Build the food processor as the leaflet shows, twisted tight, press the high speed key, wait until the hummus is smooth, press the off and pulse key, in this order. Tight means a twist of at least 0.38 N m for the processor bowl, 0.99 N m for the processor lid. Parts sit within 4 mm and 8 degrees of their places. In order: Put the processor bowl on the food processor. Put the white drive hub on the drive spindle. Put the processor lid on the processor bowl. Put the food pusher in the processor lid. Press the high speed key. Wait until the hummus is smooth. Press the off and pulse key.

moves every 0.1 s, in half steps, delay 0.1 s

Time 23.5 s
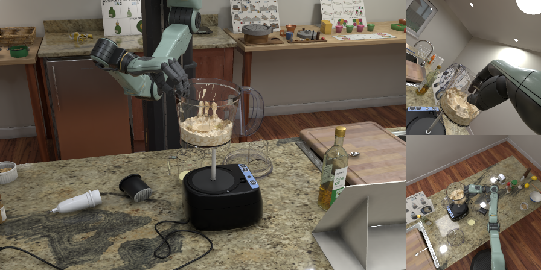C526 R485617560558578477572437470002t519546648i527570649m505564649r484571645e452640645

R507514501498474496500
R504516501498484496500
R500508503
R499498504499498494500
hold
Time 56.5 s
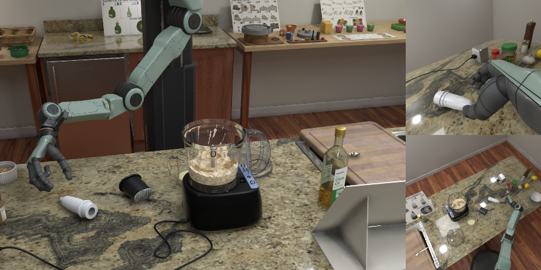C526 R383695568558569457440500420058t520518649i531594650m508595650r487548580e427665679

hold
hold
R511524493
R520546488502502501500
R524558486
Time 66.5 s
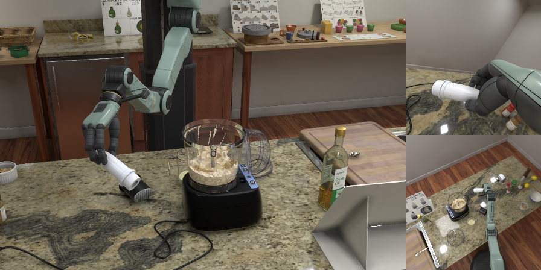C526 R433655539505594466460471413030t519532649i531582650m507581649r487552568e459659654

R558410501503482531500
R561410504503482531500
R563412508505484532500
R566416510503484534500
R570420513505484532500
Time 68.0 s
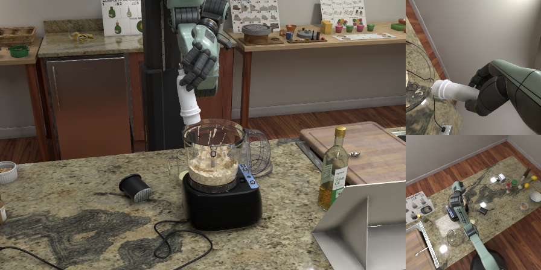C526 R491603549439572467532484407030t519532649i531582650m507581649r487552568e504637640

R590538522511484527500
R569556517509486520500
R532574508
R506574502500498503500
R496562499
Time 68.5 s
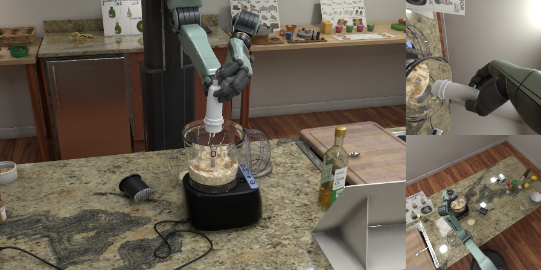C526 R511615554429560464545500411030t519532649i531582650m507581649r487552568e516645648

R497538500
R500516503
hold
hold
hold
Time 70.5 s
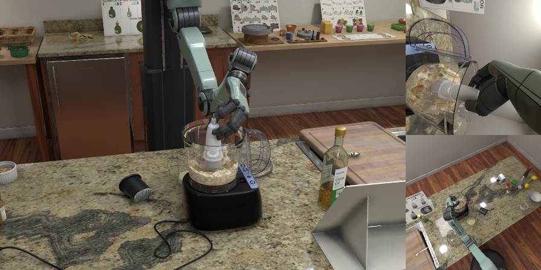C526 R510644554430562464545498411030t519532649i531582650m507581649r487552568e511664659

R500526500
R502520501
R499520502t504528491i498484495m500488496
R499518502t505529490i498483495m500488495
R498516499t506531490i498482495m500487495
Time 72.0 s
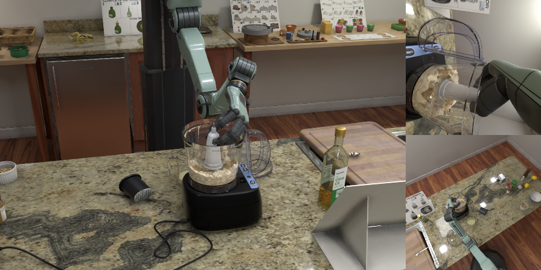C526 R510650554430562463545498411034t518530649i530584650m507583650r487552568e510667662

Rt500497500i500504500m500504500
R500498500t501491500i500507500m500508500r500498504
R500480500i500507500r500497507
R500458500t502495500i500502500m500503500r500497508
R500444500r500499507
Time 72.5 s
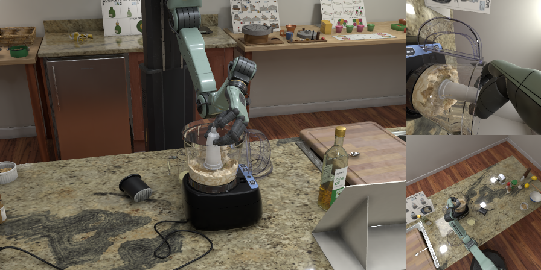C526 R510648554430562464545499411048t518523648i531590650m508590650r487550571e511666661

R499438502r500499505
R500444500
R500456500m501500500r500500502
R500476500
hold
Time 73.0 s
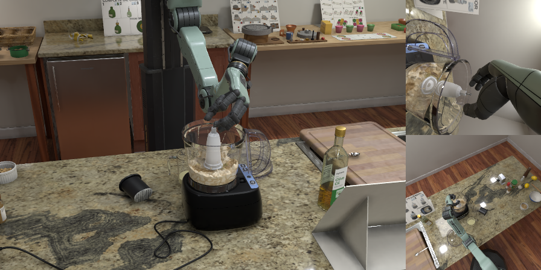C526 R510634554430562464545498411049t519522648i531590650m508590650r487548579e513658655

hold
R509494508502498491500t500498500i500502500m500502500
R520486516502496481500t500495500i500506500m500506500
R531478525503492474500t500491500i500509500m500509500
R539478534507490469500t500489500i500511500m500511500
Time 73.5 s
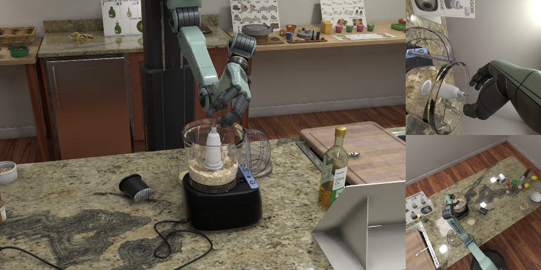C526 R513632556435567463546496412053t519520648i531592650m509592650r487549580e513657654

R541478541508488468500t500491500i500508500m500508500
R540484546509488466500
R538494549509486466500
R535504552511486465500i500501500
R531518551515488466500
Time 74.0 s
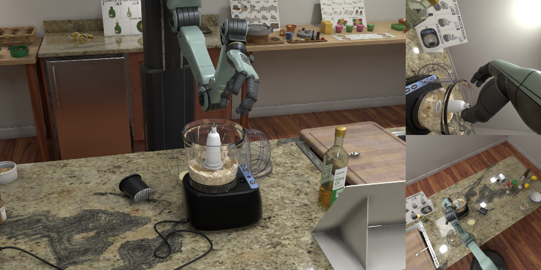C526 R525628567462584462554486417075t519509648i531603650m509603650r487549580e512655653

R528532551517488467500
R524544550520488470500
R519552549521490471500
R516556547524492471500
R513560544526492472500
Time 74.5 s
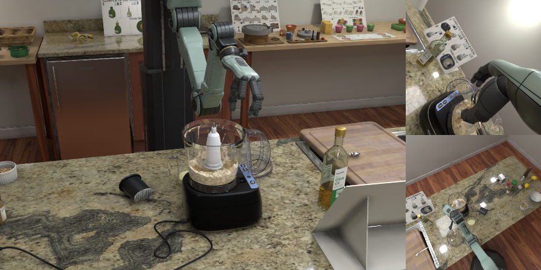C526 R533637582493596472558482421076t519509648i531603650m509603650r487549580e505663657

R510562542527490473500
R508562538529490474500
R508560535530492476500
R505560532530494476500
R503556528530494476500
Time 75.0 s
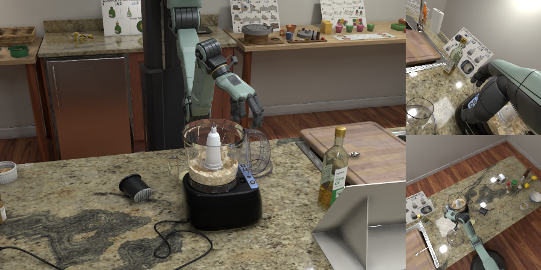C526 R538653594518598497561486422076t519509648i531603650m509603650r487549580e496673664

R501552527529494477500
R499550523529496477500
R498546519529496477500
R496542515529496477500
R496540512529496474500
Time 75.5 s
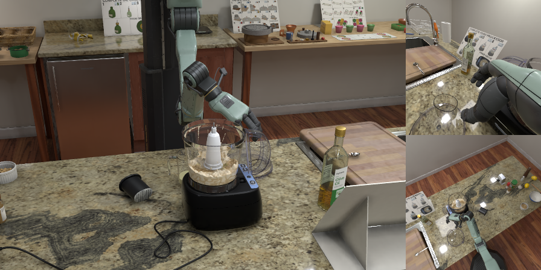C526 R539667602538589524563494422076t519509648i531603650m509603650r487549580e489679670

R495538506529496474500
R495534503527498476500
R494534501525498476500
R494532498522500476500
R498528499518500481500
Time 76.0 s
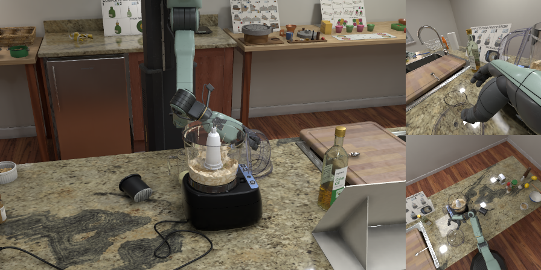C526 R538676604556568547565500424076t519509648i531603650m509603650r487549580e483682674

R502522501511500486500
R502514501
R502504501
hold
hold
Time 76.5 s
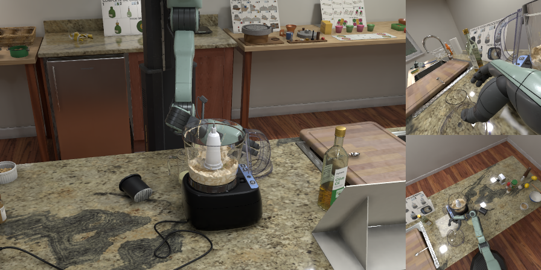C526 R539681605563557553565500424076t519509648i531603650m509603650r487549580e482683676

R514512511
R526524521
R536532529
R537534533
R533530529
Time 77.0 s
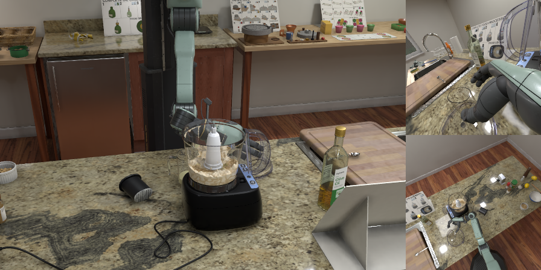C526 R544685609562558553565500424076t519509648i531604650m509603650r487549580e484686680

R527524524
R523520519
R519516515
R511510509
hold
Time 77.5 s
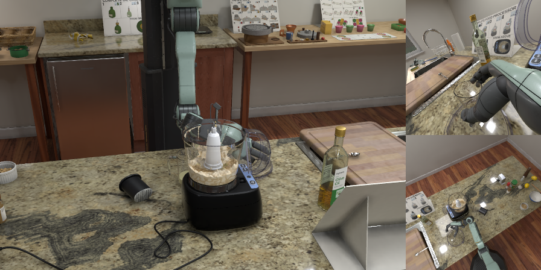C526 R551692615562558553565500424076t519509648i531604650m509603650r487549580e487690687

hold
Rt500503500i500499499m500498500
Rt500507500i500496499m500495500
Rt500510500i500493500m500492500
Rt500511500i500490500m500490500
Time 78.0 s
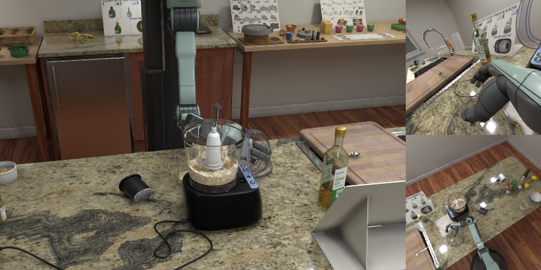C526 R551692615563558553565500424071t519511648i531602649m509601650r487549580e487690688

Rt500511500i500489500m500489500
Rt500510500i500489500m500489500
Rt500498500i500501500m499500500
Rt501510499i500497500m499496499r500500498
Rt502523496i499491499m499491497r500500496
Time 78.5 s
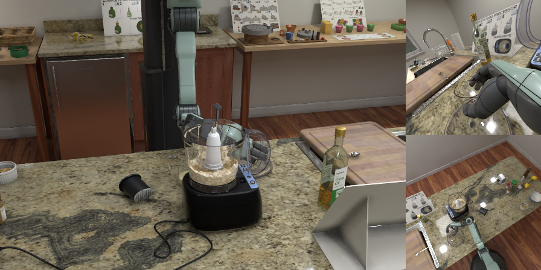C526 R551692615563558553565500424052t519520649i531591650m509591651r487549580e487690687

Rt503532493i499485498m500486496
Rm500486495r500500496
Rt502532492i498483497m500482495r500500497
Rr500500497
Rr500501497
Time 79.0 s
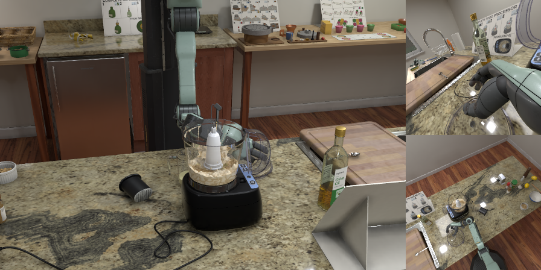C526 R551692615562558553565500424049t520523649i531591650m508591650r487549574e487690688

Rr500501497
R500496500
R500476500r500501497
R498450499500502500500
R494428492500508500500
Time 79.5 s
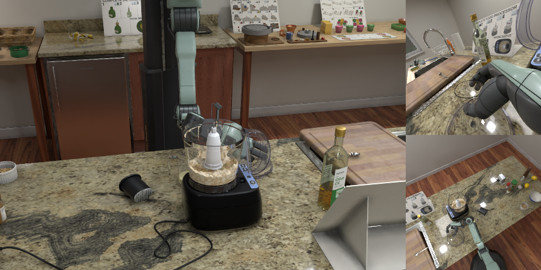C526 R551690615562558553565500424049t518522649i530590650m508591650r487550570e487690687

R486416486501516498500t505533491r500501498
R479408478501526498500
R477404474502534501500
R477406474502536501500
R477408474500536500500
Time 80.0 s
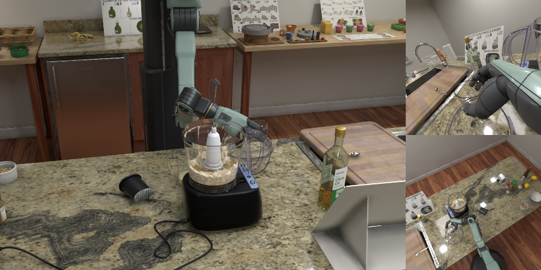C526 R548667610572558540548500412049t519522649i530590650m509591650r487551567e486687683

R477406471500536500500
R477408471501534498500
R477406474501534498500
R477408474500536500500
R477408471500536500500
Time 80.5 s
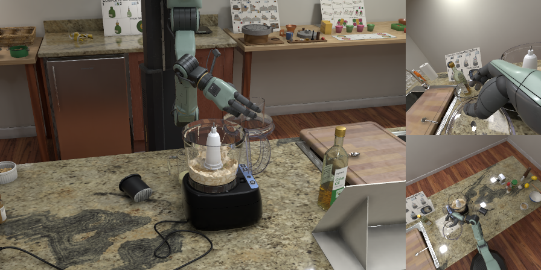C526 R541642601581557513516500401049t519522649i530590650m509591650r487551567e485682674

R474410469500536500500
R469416465500536500500
R465422461499536502500
R461430456499536502500
R460438452500536500500
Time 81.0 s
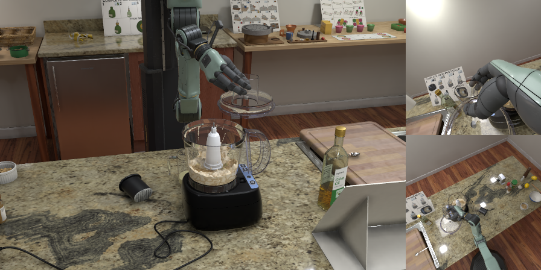C526 R533618590581557484481500402049t519522649i530590650m509591650r487551567e488670660

R455448445500536500500
R450458441502536501500
R447468439502536501500
R445476435500538500500
R443486430499538502500
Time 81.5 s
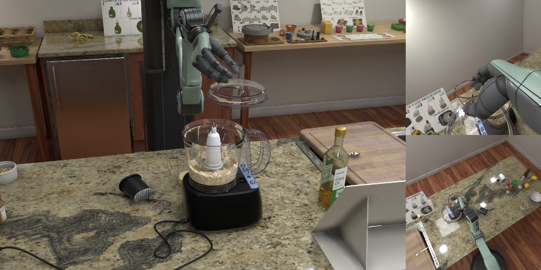C526 R520604574571557459449501414049t519522649i530590650m509591650r487551567e490658650

R442494429500538503500
R442502429502538501500
R443510430499536502500
R453530441499530502500t505532492
R465548454500524500500
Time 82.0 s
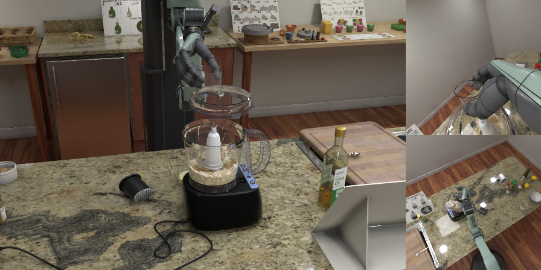C526 R503603554553557437423500436049t519522649i530590650m509591650r487551567e491652646

R482556475
R495550493
R500530500499502502500
R502510501
hold
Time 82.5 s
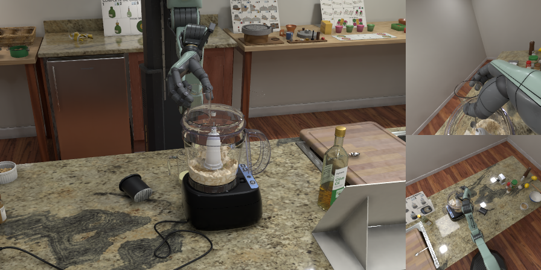C526 R497614548545557431417500445049t519522649i530590650m509590650r487551567e491659650

hold
hold
hold
R502508501
R502516501
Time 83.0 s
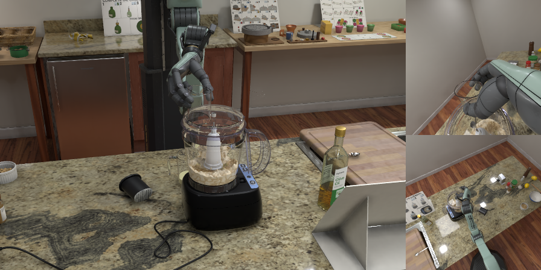C526 R498615548545557431416499445049t519522649i530590650m509590650r487551567e492659651

R502518501
R500514500
R499514502
R499514502501500498500
R500514500
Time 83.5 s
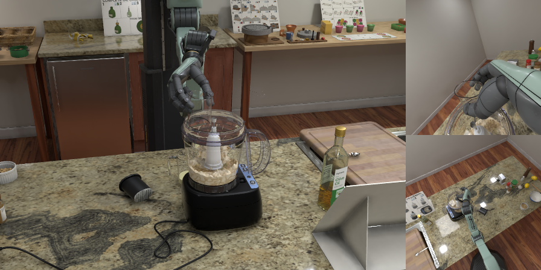C526 R498619548545557431416499445049t520522649i530590650m509590650r487551567e491662653

R500514500
hold
R502504501
hold
hold
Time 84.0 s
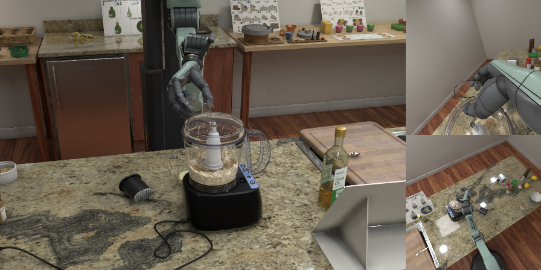C526 R498621548545557431417500445049t520522649i531590650m509590650r487551567e491663654

R500504503502508501500
R499504507502516501500
R500504510501520498500
R500504510501522498500
R501504511500524500500
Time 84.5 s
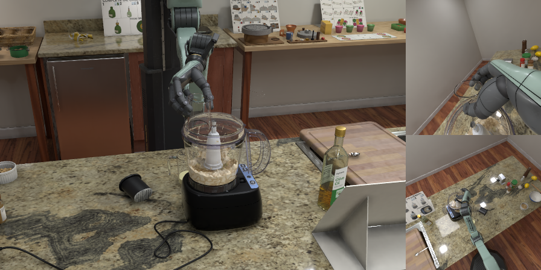C526 R497621549539557428412500452049t520522649i531591650m509591650r487551567e494664655

R500504513502524501500
R501504511503524500500
R501504511501524498500
R500504510500520500500
R500504510502518501500
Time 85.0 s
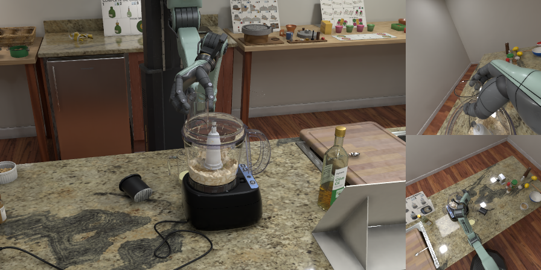C526 R497621551524557421404500470049t519523648i531591650m509591651r487551567e501663655

R501504508503516500500
R499504507503514500500
R499506507500514500500
R501506508500516500500
R501506508502516501500
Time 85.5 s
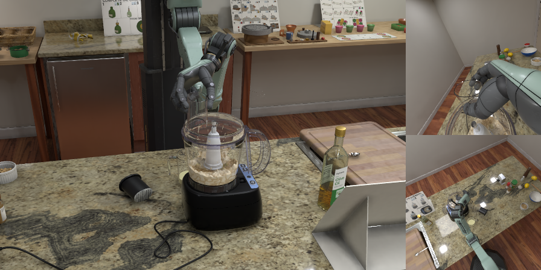C526 R497622552516557419402500481049t519523648i531591650m510592651r487551567e504662655

R499504507503514500500
R499506507503514500500
R499506507500514500500
hold
hold
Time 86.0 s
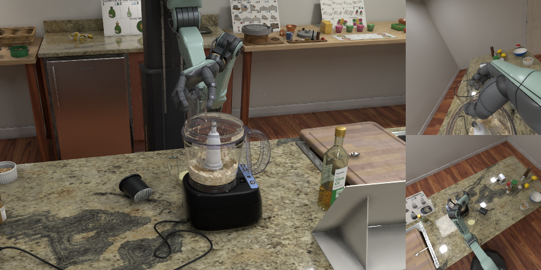C526 R497621553509557418401500489049t519523648i531591650m510592651r487551567e507661655

R498506506t504523495i498486497m498485495
Rt501508499i499495499m499495499
Rt500499500i500501500m500501500
hold
R500504503502506501500t499500500i500501500m500501500
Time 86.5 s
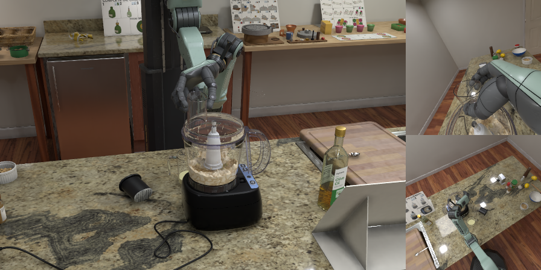C526 R497622553508557418400500490052t520522648i531592650m510593651r487551567e507661655

Rt499500500i500501500m500501500
Rt499498500i500503500m500503500
Rt499494500i500506500m500505499r500499504
Rt499489500i499508500m499507499r500499506
Rt500491500r500499507
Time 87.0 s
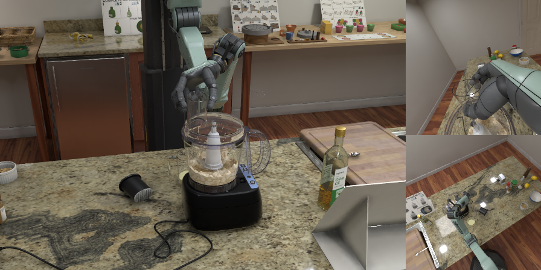C526 R497622553506557418400500493058t519519649i532596650m510597651r487551568e508661655

Rt501495500m499503499r500499507
R500500500r500499506
R499498502r500498505
R499482507m499500500
R499464514
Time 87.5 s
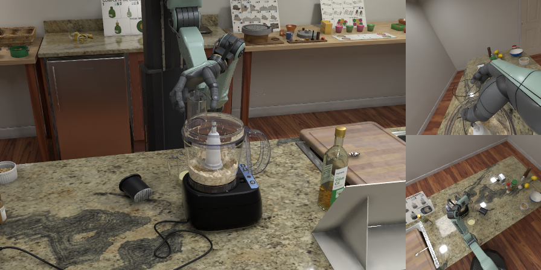C526 R497622553506557418400500493072t519510649i531602650m509602650r487549578e508661655

R499450517
R499446520
R499452517
R499462514
R499478507
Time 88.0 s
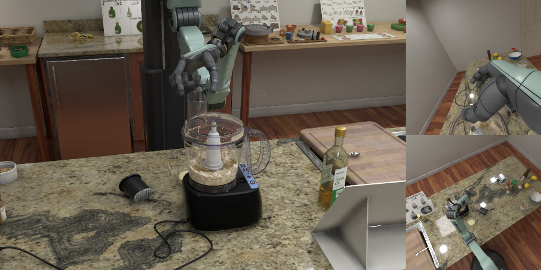C526 R496610558506557418400500493072t520510649i531602650m508602650r487548580e510655651

hold
R500500500
hold
R499500504t500498500i500502499m500502500
R491502524501496498500t500495500i500506499m500506500
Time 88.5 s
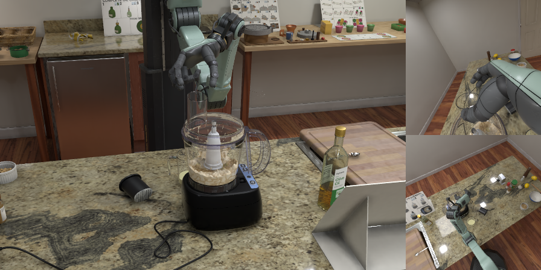C526 R496607559506557418400500493072t520510649i531602650m508602650r487548580e510653650

R482508544503490497500t500492500i500509500m500509500
R466524560507488498500t500489500i500510500m500510500
R454540566510486500500t500490500i500509500m500510500
R445558551513484503500t500493500i500506500
R439570533518486507500
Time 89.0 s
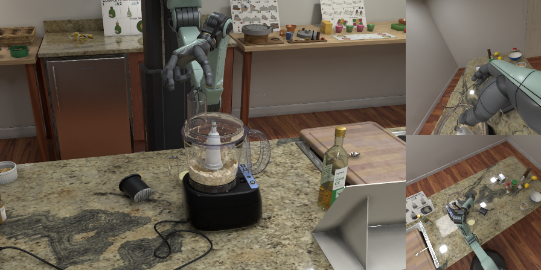C526 R490612571513560421401501484096t519499649i531613650m508613650r487548580e504661654

R438578519521488509500
R437580513521490509500
R437578511519492508500
R437578511519492508500
R437578511519492508500
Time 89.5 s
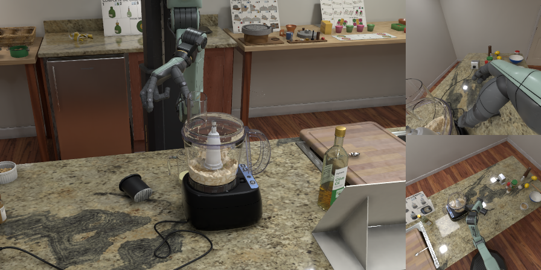C526 R473634578517574435404498473102t519495649i531617650m508617650r487548580e489673663

R438580509521492506500
R439580512521490506500
R439580515519490505500
R440578516520490504500
R442578517520490504500
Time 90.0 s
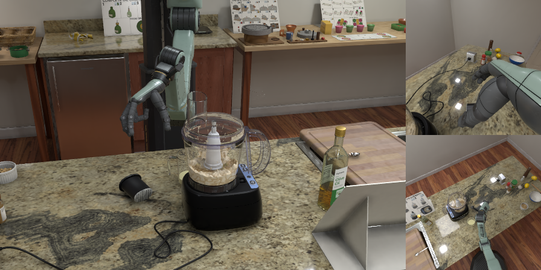C526 R456656582517586452407498464102t519495649i531617650m508617650r487548580e478681672

R442580517519490502500
R444582519519488502500
R449582515516486503500
R457578511513488503500
R475564505509492502500
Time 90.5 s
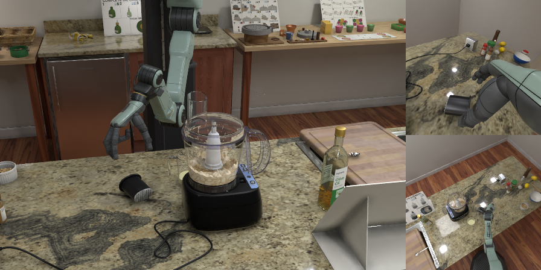C526 R441679587520594471412504453102t519495649i531617650m508617650r487548580e470686682

R493548499504496501500
R500524497502498501500
R500506500
hold
hold
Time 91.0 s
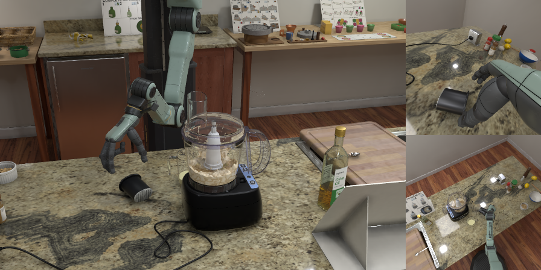C526 R437690588520595476414505449102t519495649i531617650m508617650r487548580e469688686

R503526497
R506552492
R506562492
R506558492
R507550495
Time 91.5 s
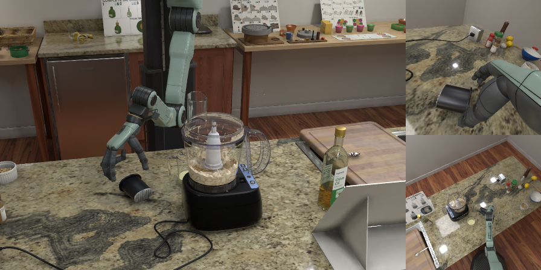C526 R438699587520595476414505449102t519495649i531617650m508617650r487548580e471690689

R505536497
R503520500
R501506498
hold
hold
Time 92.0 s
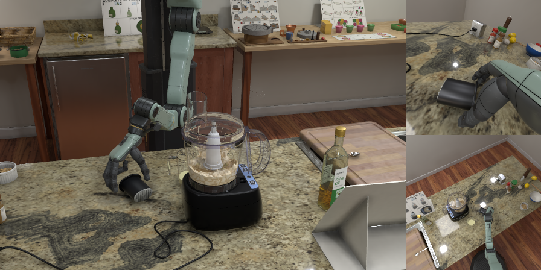C526 R439707586520595476414505449102t519495649i531617650m508617650r487548580e472692693

Rt500502500i500499500m500498500
Rt500506500i500495500m500495500
Rt500509500i500492500m500491500
Rt500510500i500490500m500490500
Rt500510500i500490500m500489500
